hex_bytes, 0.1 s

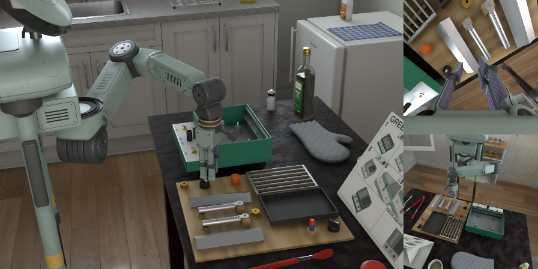R -2 801 1340, -1 100 0, -43 0 -90, 32. Base. Camera 939, -2 45 89, 100 4 0

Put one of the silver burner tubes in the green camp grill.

87A8648808037F462FBAC800800800
